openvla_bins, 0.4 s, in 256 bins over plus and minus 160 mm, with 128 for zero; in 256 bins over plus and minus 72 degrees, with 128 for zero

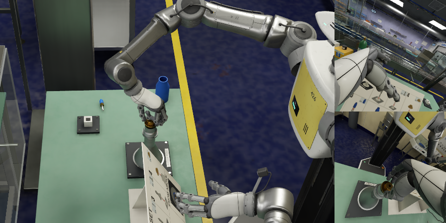R -57 28 1874, -7 70 71, 96 23 -14, 33, tips 14 26 135, 26 75 135, 6 75 136, -11 44 71. L 81 218 1472, -60 -22 77, 79 -30 53, 104, tips 9 10 133, 25 -112 135, 6 -113 135, -11 -113 131. Base. Camera 1595, 7 -70 -72

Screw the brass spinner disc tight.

128 127 128 134 71 69 80 128 128 128 128 128 128 128 128 128 128 128 128 128 128 128 128 128 128 255 128 128 128 128 128 128 128 128 128 128 128 128 128 128 128
